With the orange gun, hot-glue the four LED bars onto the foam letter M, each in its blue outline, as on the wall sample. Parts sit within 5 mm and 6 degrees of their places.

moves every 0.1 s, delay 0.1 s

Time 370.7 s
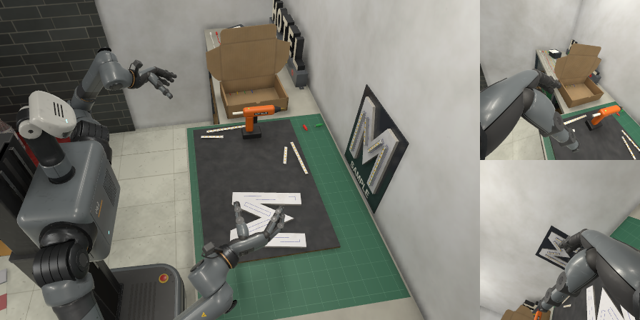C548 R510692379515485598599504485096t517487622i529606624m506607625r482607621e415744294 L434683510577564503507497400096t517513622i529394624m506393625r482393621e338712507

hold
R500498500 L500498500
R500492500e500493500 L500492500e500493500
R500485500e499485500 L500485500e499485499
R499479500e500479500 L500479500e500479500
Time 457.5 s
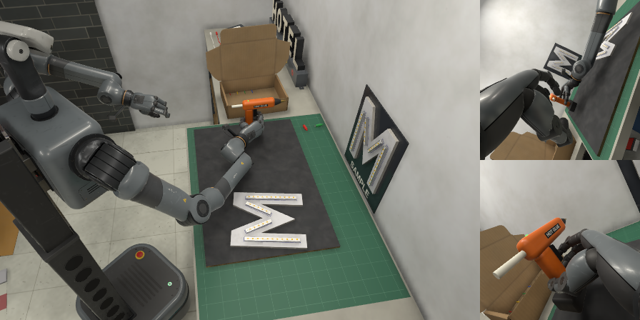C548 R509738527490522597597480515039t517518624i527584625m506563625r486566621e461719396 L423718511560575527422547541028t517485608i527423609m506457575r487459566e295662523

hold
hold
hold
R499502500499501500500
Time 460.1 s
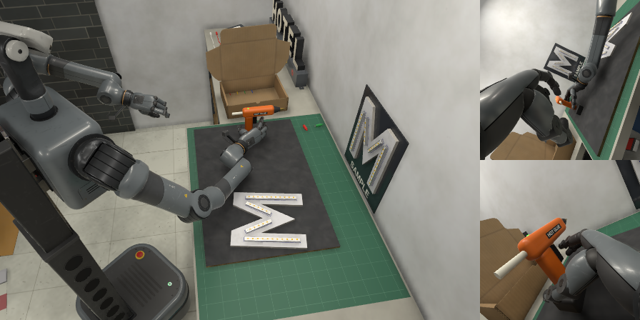C548 R509746527491523597597481514087t517499624i529604624m506600623r483593621e462718399 L423718510560575527422547542028t517485608i527423609m506457575r487459566e295662523

R501500485i500496501
R503498473
R504494463i500498499
R504490459i500502498
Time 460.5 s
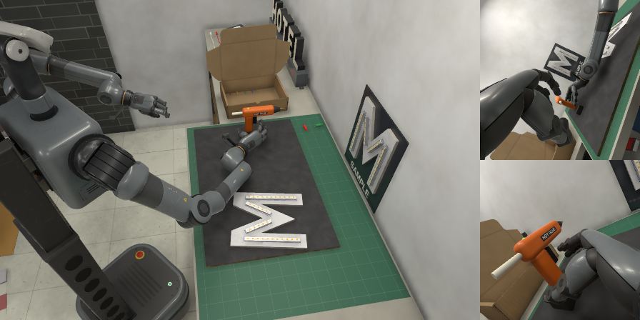C548 R509746521491524597597481514082t517498624i528597626m506595624r483595621e462718392 L423718511560575527422547541028t517485608i527423609m506457575r487459566e295662523

R503485459i500500498
R503477465
R503469472
R502466482i500500499
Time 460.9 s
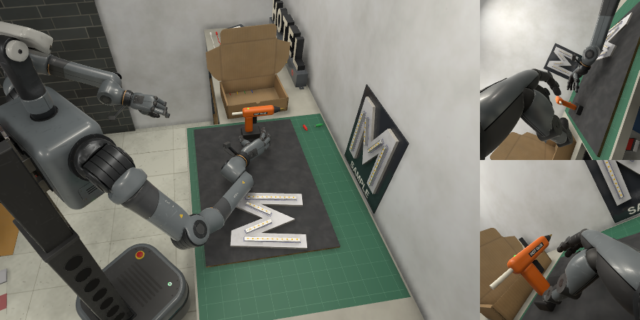C548 R511739504491524597597481513080t517498624i528595626m506595624r483595621e461717374 L423718510560575527422547542028t517485608i527423609m506457575r487459566e295662523

R500469492
R500478498
hold
R500498500
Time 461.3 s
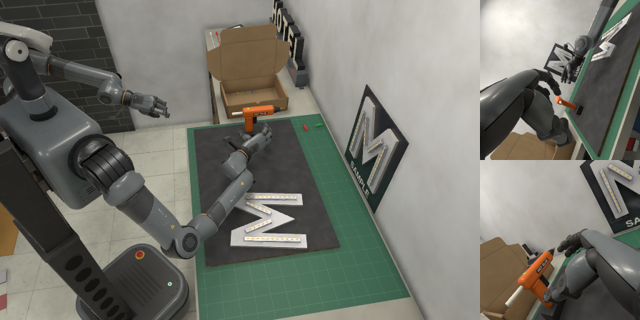C548 R511727498491524597597481514080t517498624i528595625m506595624r483595621e454721370 L423718510560575527422547542028t517485608i527423609m506457575r487459566e295662523

hold
hold
hold
hold
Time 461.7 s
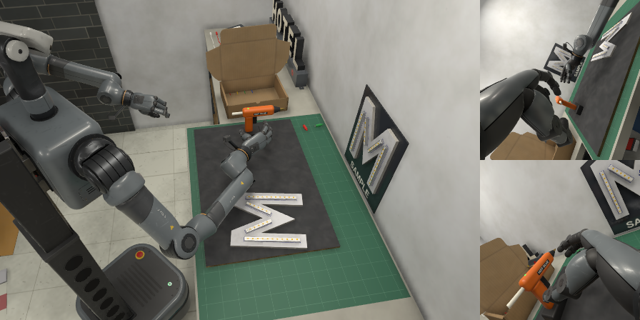C548 R511726498491523597597481514080t517498624i528595625m506595624r483595621e454721370 L423718510560575527422547542028t517485608i527423609m506457575r487459566e295662523

hold
hold
hold
hold
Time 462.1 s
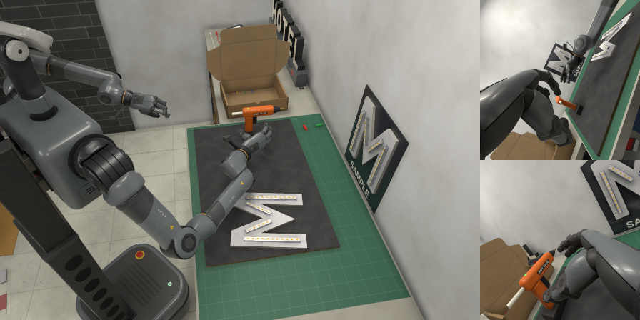C548 R511726499491523597597481514080t517498624i528595625m506595624r483595621e454721370 L423718510560575527422547542028t517485608i527423609m506457575r487459566e295662523

hold
hold
hold
hold
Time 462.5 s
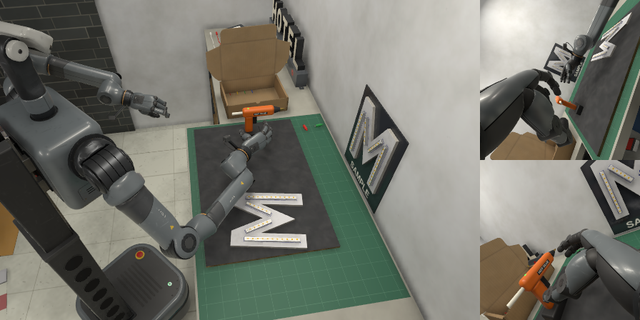C548 R511726498491523597597481514080t517498624i528595625m506595624r483595621e454721370 L423718510560575527422547542028t517485608i527423609m506457575r487459566e295662523

done
